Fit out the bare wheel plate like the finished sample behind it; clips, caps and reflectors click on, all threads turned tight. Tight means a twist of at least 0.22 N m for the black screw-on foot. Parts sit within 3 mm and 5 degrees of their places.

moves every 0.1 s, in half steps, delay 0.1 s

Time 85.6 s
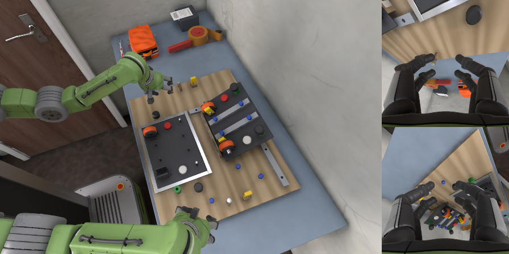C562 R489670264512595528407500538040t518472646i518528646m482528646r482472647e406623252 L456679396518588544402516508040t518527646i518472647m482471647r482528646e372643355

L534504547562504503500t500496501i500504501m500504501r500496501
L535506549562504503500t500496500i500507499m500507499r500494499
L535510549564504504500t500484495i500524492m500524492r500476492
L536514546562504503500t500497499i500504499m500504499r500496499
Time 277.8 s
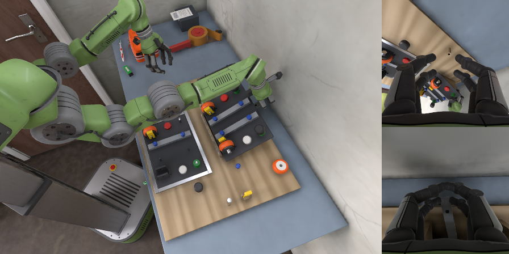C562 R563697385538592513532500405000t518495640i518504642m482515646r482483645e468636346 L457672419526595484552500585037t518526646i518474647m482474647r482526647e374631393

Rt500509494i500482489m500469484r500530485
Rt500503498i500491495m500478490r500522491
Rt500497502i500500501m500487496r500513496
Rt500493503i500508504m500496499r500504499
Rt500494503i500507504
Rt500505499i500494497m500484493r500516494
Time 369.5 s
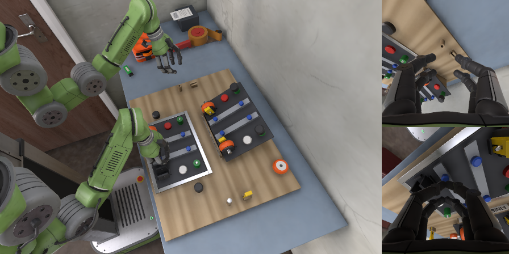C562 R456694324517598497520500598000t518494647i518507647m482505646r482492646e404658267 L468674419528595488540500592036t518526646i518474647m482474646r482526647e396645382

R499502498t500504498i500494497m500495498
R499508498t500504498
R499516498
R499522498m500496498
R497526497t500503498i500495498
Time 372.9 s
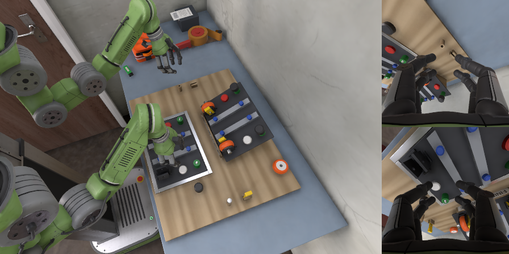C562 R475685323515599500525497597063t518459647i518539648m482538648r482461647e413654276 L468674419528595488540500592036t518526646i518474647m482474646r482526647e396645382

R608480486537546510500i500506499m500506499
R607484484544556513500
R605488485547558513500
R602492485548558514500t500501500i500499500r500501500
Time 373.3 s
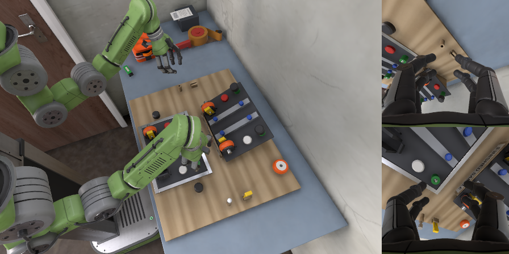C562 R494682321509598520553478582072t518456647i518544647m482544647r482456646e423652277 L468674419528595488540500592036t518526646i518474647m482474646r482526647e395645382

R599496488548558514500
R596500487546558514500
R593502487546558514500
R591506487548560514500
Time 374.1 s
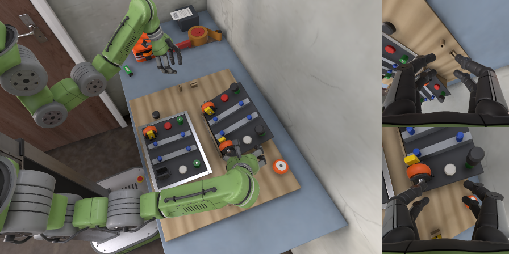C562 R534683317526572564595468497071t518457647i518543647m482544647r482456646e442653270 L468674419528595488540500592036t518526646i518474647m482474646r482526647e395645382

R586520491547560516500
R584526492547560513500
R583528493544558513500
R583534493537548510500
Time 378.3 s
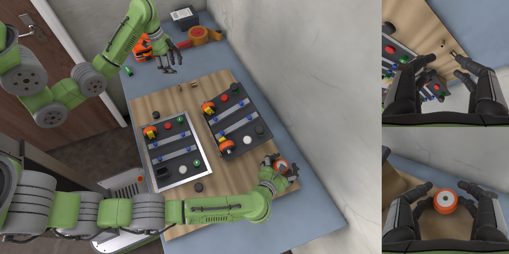C562 R568700315559545567575500434047t518468646i518532646m482534647r482466647e455660269 L468674419528595488540500592036t518526646i518474647m482474646r482526647e395645382

R500468500
Rm500491498
Rr500509498
hold
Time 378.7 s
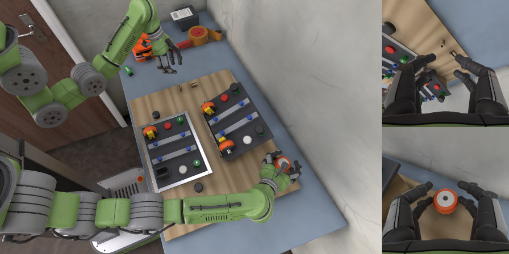C562 R568695315559545567575500434047t518468646i518532646m482534647r482466647e454659269 L468674419528595488540500592036t518526646i518474647m482474646r482526647e395645382

Rm500491498r500510498
Rm500490498
Rr500510498
Rm500489498r500511498
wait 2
R497494500m500488498r500512498 L499494498
R497482500e503482500 L499482498e503484503
R497464500e503464500 L497466500e501468502
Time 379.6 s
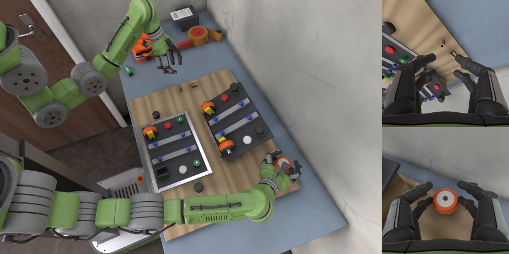C562 R568695315559545567575500434047t518468646i518532646m482534647r482466647e454658269 L468673419528595488540500592036t518526646i518474647m482474646r482526647e395644382

R497448500r500513498e503452500 L497450500e503454503
R496440498m500487497e503450500 L497442500e503446503
R499444498e503450500 L497444500e503446503
R499450498e506452501 L497452500e503452503
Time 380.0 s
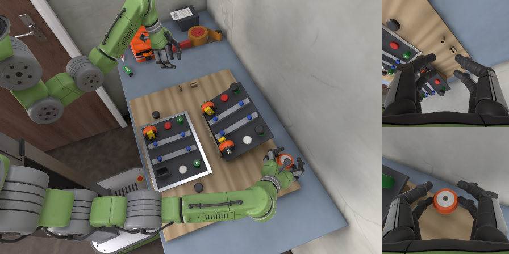C562 R568684315559545567575500434047t518468646i518532646m482534647r482466647e454648269 L468663419528595488540500592036t518526646i518474647m482474646r482526647e396633382

R497456500r500514497e504454502 L499458498e503458503
R497452500m500486497e503454500 L499454498e503456503
R497460500r500515497e504456502 L497460500e501460502
R497472500e506464501 L497472500e500470500
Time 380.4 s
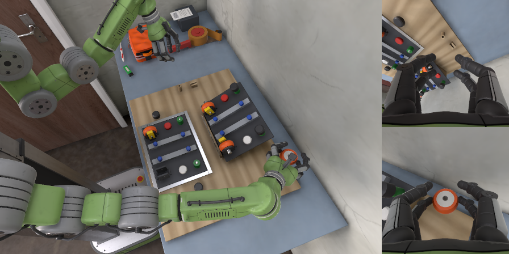C562 R568676315559545567575500434047t518468646i518532646m482533646r482466647e454641269 L468655419528595488540500592036t518526646i518474647m482474646r482526647e396627382

Rm500486498
hold
Rm500485497r500516496
Rm500485497
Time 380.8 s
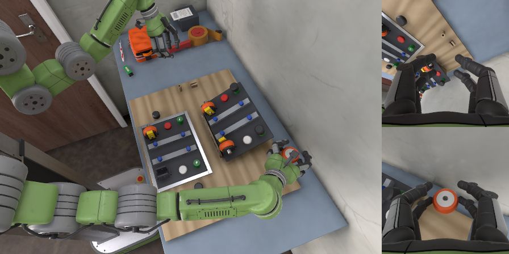C562 R568673315559545567575500434047t518468646i518532646m482533647r482466647e454636269 L468652419528595488540500592036t518526646i518474647m482474646r482526647e395623382

hold
Rm500484497r500516497
hold
Rr500517497 B498500500
B496500500
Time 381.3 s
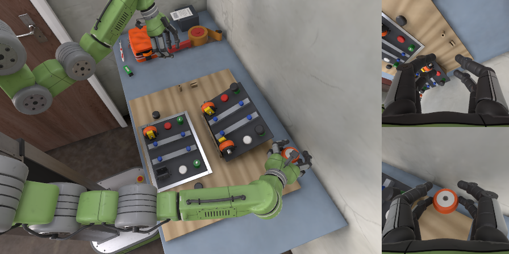C562 R568673315559545567575500434047t518468646i518532646m482534647r482467647e454636269 L468652419528595488540500592036t518526646i518474647m482474646r482526647e395623382

Rm500483496 B494500500
R496496498 B493500500
Rr500518496 B492500500
Rm500482496 B491500500
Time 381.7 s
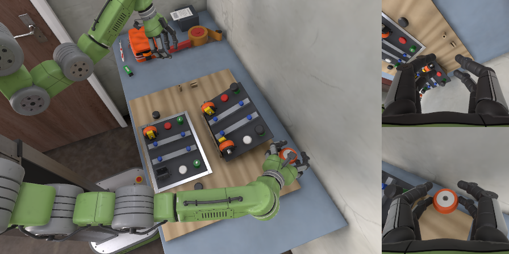C562 R565673314559545567575500434047t518468646i518532646m482533647r482467647e451636268 L465651418528595488540500592036t518526646i518474647m482474646r482526647e393623381

B490501500
B489501500
B489500500
Rr500519495 B489500500
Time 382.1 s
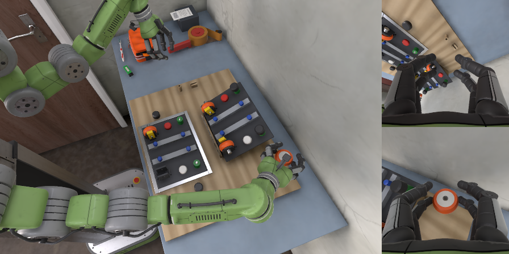C562 R562673312559545567575500434047t518468646i518532646m482533647r482467647e447636267 L461652417528595488540500592036t518526646i518474647m482474646r482526647e389623379

Rm500481496 B489500500
B490500500
B491500500
Rr500519495 B491500500
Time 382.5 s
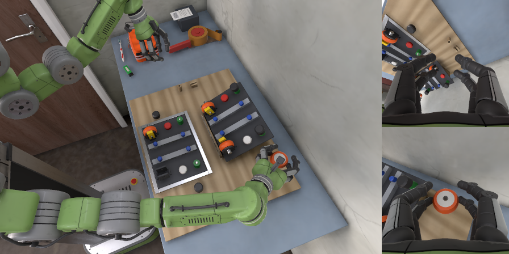C562 R558673311559545567575500434047t518468646i518532646m482533647r482467647e444636265 L457651415528595488540500592036t518526646i518474647m482474646r482526647e386623378

Rr500520495 B492500500
Rm500480495 B494500500
B496501500
Rm500479495 B497501500
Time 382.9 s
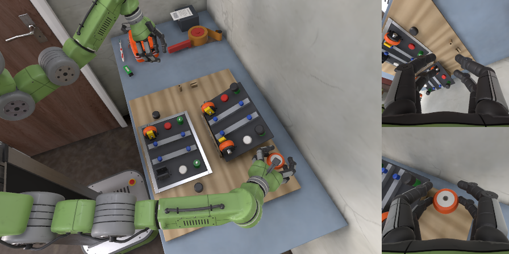C562 R555673310559545567575500434047t518468646i518532646m482534647r482467647e442636264 L455651414528595488540500592036t518526646i518474647m482474646r482526647e383623377

B498500500
B492500500
B481500500
Rm500478495r500521495 B471501500
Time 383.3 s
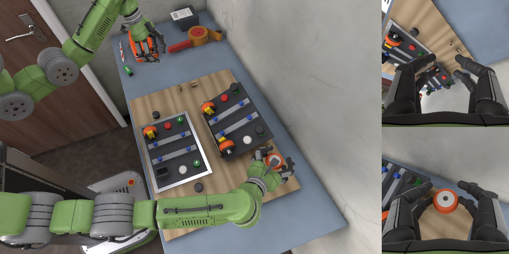C562 R553674309559546567575501434047t518468646i518532646m482534647r482467647e438636263 L453652414528595488540500592036t518526646i518474647m482474646r482526647e379623376

B471500500
B482500500
hold
L514508504498500501500
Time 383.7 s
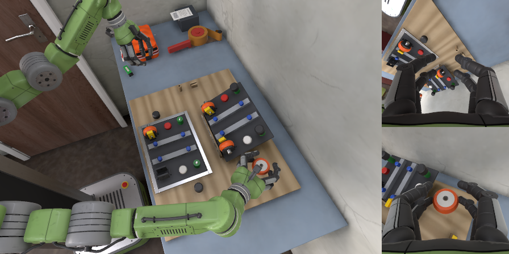C562 R542671305560544567575500434047t518468646i518532646m482533647r482467647e430637260 L441650409529595488540499592036t518526646i518474647m482474646r482526647e371623373

Rm500477494 L519512507
Rr500522495
hold
hold
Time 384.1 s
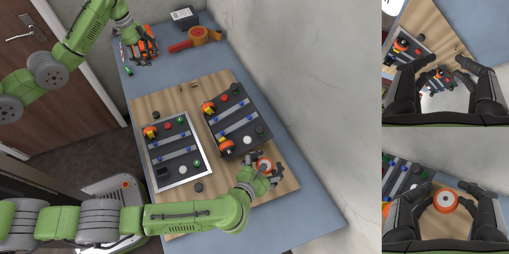C562 R546674307559546567575501434047t518468646i518532646m482533647r482467647e431636261 L446653411528595487540501592036t518526646i518474647m482474646r482526647e372623373

Rm500476494
hold
hold
Rr500523494
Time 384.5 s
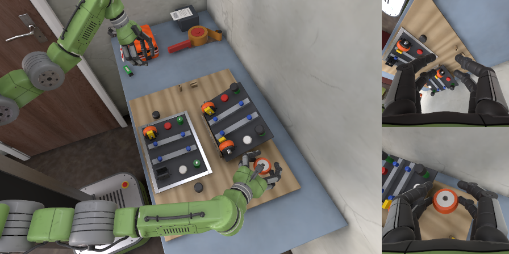C562 R544673306559545567575500434047t518468646i518532646m482533647r482467647e431636261 L444652410528595487540500592036t518526646i518474647m482474646r482526647e372623373

hold
hold
Rr500524494
Rm500476493
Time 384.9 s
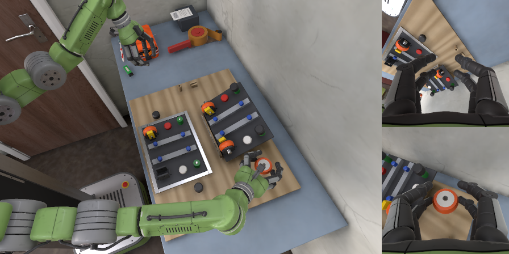C562 R545673306559545567575500434047t518468646i518532646m482533647r482467647e431636261 L444652411528595487540500592036t518526646i518474647m482474646r482526647e372623373

Rm500475493
hold
hold
R469488503481490503500
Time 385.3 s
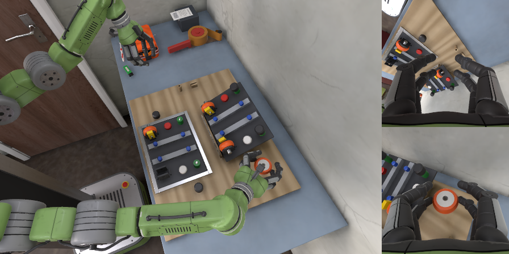C562 R545673306559545567575500434047t518468646i518532646m482533647r482467647e431636261 L444652411528595487540500592036t518526646i518474647m482474646r482526647e372623373

R437482506461480506500r500525493
R414484509448474510500
R402496511445472512500m500475493 L494498499
R398504512442470512500
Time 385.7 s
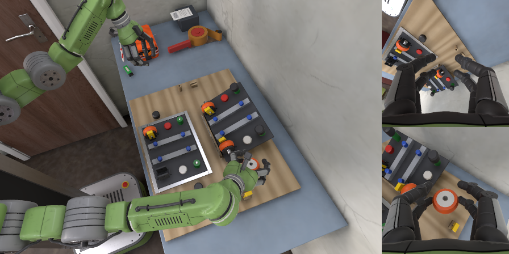C562 R529672308546568557585486448047t518468646i518532646m482533647r482467647e424633263 L444651411528595488540500592036t518526646i518474647m482474646r482526647e372623373

R395508512442470512500r500526493
R394512513445472512500m500474493
R392514512445472512500
R392514512445472512500
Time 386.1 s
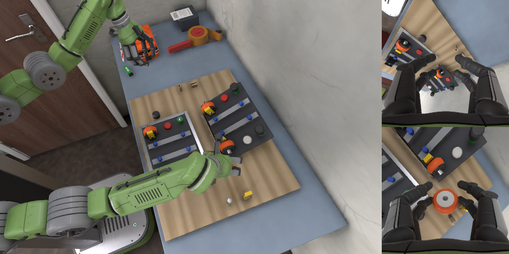C562 R511675310533587537593478470047t518468646i518532646m482533647r482467647e417631267 L444652411528595487540500592036t518526646i518474647m482474646r482526647e372623373

R391514513446472514500e466500528
R391516513448474512500
R394520513446474511500r500527492
R394520513446472511500
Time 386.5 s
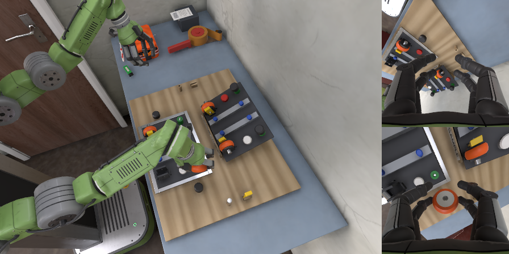C562 R489678312521597508598479496047t518468646i518532646m482533647r482467647e409631272 L444652411528595487540500592036t518526646i518474647m482474646r482526647e372623373

R391522513446472514500
R392524512445472512500
R397528513445474512500m500473492
R411528512454478510500r500528492
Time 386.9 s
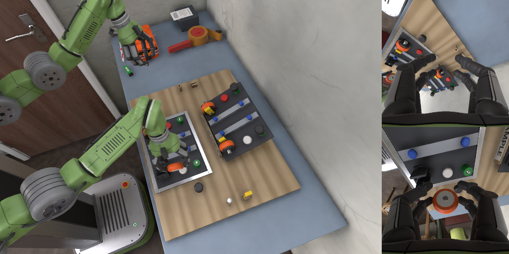C562 R468683314516595475597489521047t518468646i518532646m482533647r482467647e402629277 L444652411528595487540500592036t518526646i518474647m482474646r482526647e372623373

R431526508465482508500
R454522504480490507500
R472520500
R486512499
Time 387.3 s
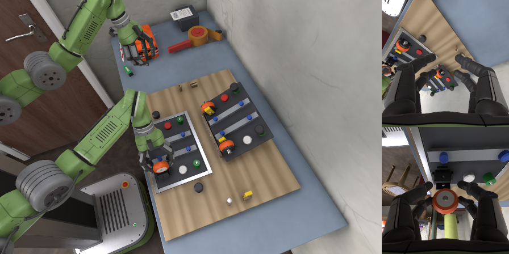C562 R455688315515589456595500532047t518468646i518532646m482533647r482467647e398629282 L444652411528595487540500592036t518526646i518474647m482474646r482526647e372623373

hold
Rm500472492
Rr500529491
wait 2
R499504496
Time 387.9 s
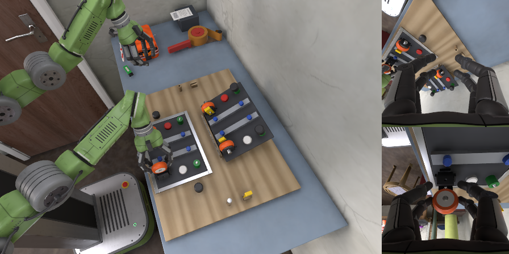C562 R454689315514589456595501532047t518468646i518532646m482533647r482467647e398629282 L444652411528595487540500592036t518526646i518474647m482474646r482526647e372623373

R499510496
R499518496e500518500 Le501498502
R500524497r500530491
R499532498
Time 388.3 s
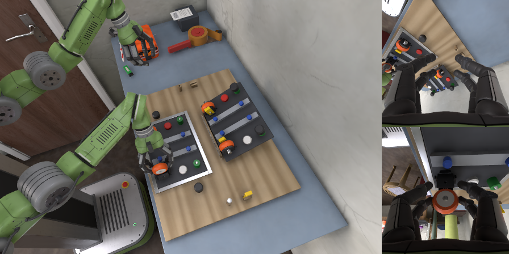C562 R454693315514589456595501532047t518468646i518532646m482533647r482467647e398632281 L444652411528595487540501592036t518526646i518474647m482474646r482526647e372623373

R499540498m500471492
R499540498
R499532498
R499516498m500471491
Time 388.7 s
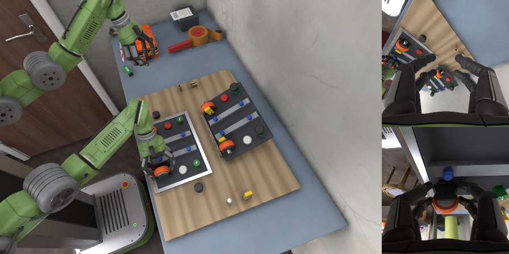C562 R454700315514589456595501532047t518468646i518532646m482533647r482467647e398634282 L444652411528595487540500592036t518526646i518474647m482474646r482526647e372623373

hold
hold
R499500498t500497500i500504500m500473492r500528491
Rt500491500i500509500m500479494r500522493
Rt500488500i500513500m500484495r500517495
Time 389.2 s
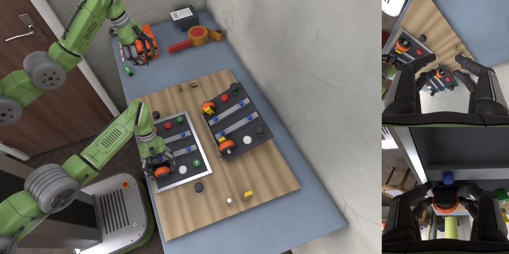C562 R454701315514589456595500532053t518465646i518534646m482533647r482467646e398635282 L444652411528595487540500592036t518526646i518474647m482474646r482526647e372623373

Ri500513500m500486496r500515496
Ri500511500m500488497r500513497
Ri500508500m500489497r500511497
Rm500491498r500508498
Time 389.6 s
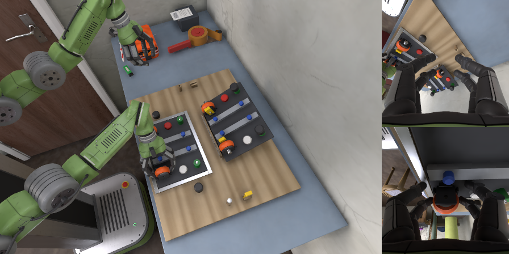C562 R454701315514589456595500532074t518456646i518546646m482534646r482467646e398635282 L444652411528595487540500592036t518526646i518474647m482474646r482526647e372623373

Ri500502500m500493498r500506498
Rm500494499r500504499
Ri500499500m500496499r500503499
Ri500498500m500498500r500501500
Rm500500501r500499500
Ri500497501m500502501r500498501
Ri500496501m500503501r500497501
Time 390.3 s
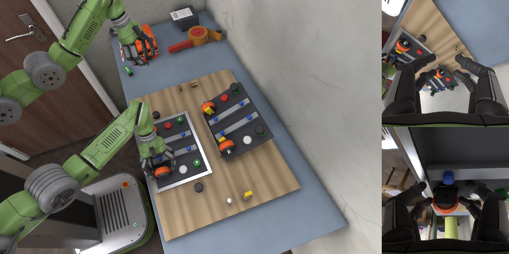C562 R454701315514589456595500532076t518456646i518548646m482535646r482465646e398635282 L444652411528595487540500592036t518526646i518474647m482474646r482526647e372623373

Ri500496501m500506500r500495501
Ri500496500m500507500r500494500
Ri500496500m500506500r500494500
hold
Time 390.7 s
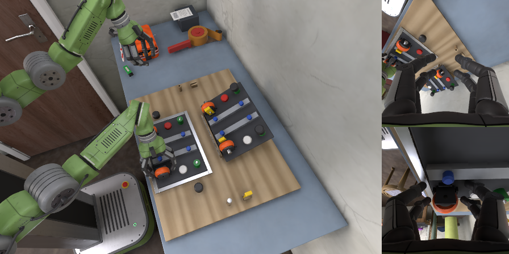C562 R454701315514589456595500532073t518456646i518545647m482542647r482458647e398635282 L444652411528595487540500592036t518526646i518474647m482474646r482526647e372623373

hold
hold
R499476498e500480500
R499452498e500472500
R503430497499498498500i500500499e500478500
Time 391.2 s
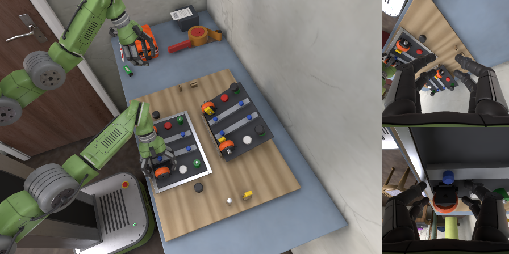C562 R454698315514589456595500532071t518456646i518543647m482543647r482456647e398632282 L444652411528595487540500592036t518526646i518474647m482474646r482526647e372622373

R512428490495498497500t500503500i500497500m500497500r500503500e504490502
R539432478485494492500t500509500i500492500m500492500r500508500e515494511
R567444465473492486500t500512500i500488500m500488500r500512500
R585462455466490484500t500512500i500488500m500488500r500512500
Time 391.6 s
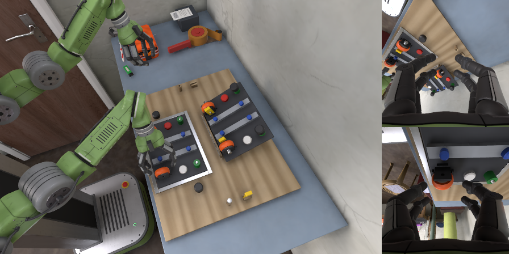C562 R458686313518587453594499534064t518459646i518540647m482541647r482459647e399631282 L444652411529595487540500592036t518526646i518474647m482474646r482526647e372622373

R592474452466488484500t500512500i500488500m500488500r500512500
R593486449467488483500t500502499i500496499m500496499r500504499
R594490447469488482500t500511497i500483495m500483495r500517495
R594494447470488483500t500504500i500497500m500496500r500504500
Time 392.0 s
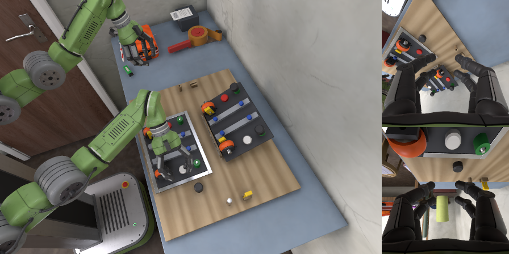C562 R477680303530571436591498541037t518473646i518526646m482528647r482472647e405634286 L444652411528595487540500592036t518526646i518474647m482474646r482526647e372623373

R596498446470486483500t500502501m500498501r500502501
R594502447469486482500t500503500i500494499m500494499r500506499
R594504447467486483500t500515495i500477492m500477492r500523492
R592508452469486484500t500499501i500502501m500502501r500498501
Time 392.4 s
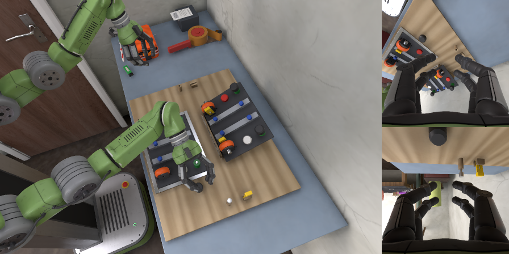C562 R496679292542553426588498548027t518478646i518521646m482521646r482479646e413638287 L444652411529595487540500592036t518526646i518474647m482474646r482526647e372623373

R587512454472486485500t500494502
R564518465480490488500
R542522475488492492500
R518516487
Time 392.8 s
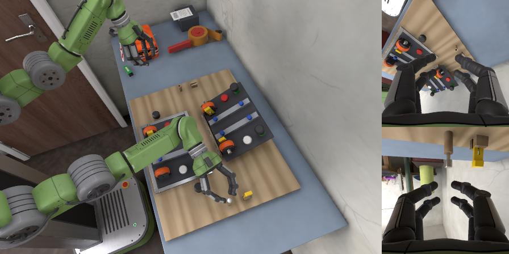C562 R513681283551533420584500554027t518478646i518520646m482521646r482479646e421639289 L444652411528595487540500592036t518526646i518474647m482474646r482526647e372623373

R505506493
Ri500501500m500501500
hold
hold
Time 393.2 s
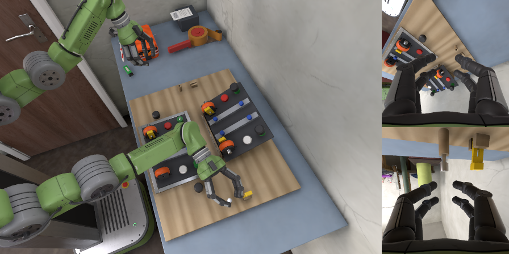C562 R516682281553531421583500556030t518477646i518523647m482523647r482478646e423640288 L444652411528595487540500592036t518526646i518474647m482474646r482526647e371623373

hold
R499518498t500504500i500496500m500496500r500503500
R499534498t500508498i500488497m500488497r500512497
R499538498t500501500i500498500m500498500r500502500
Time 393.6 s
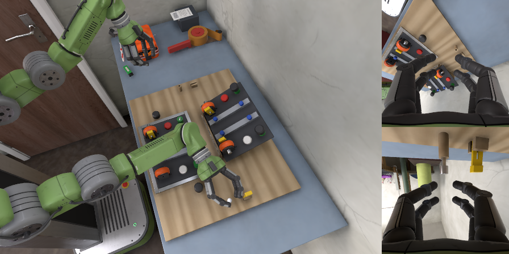C562 R516685281553531421583500556026t518479646i518521647m482521646r482479646e423640289 L444652411528595487540500592036t518526646i518474647m482474646r482526647e372623373

R499528498t500505499i500493498m500493498r500507498
R497516500t500499501i500503501m500503501r500497501
hold
hold
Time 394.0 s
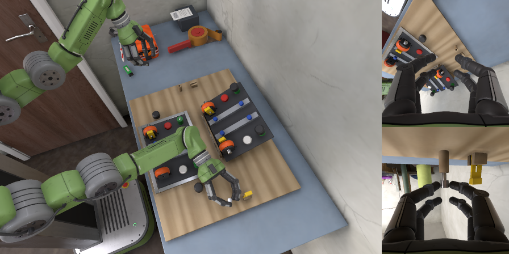C562 R516690282553530421583500556019t518482646i518517646m482517646r482483646e425640290 L444652411528595487540500592036t518526646i518474647m482474646r482526647e371623373

Rt500502501i500499501m500499501r500501501
Rt500504501i500496501m500496501r500504501
Rt500505500
Rt500506500i500495500m500495500r500505500
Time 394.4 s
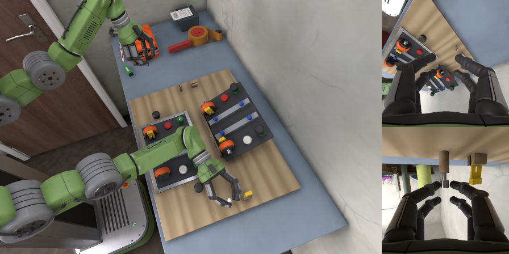C562 R516690282553531421583500556014t518485647i518515647m482515647r482485647e425640290 L444652411528595487540500592036t518526646i518474647m482474646r482526647e371623373

Rt500504500i500494500m500494500r500506500
Rt500501500i500499500m500494500r500506500
Ri500499499m500494500r500506500
Rm500494500r500506500
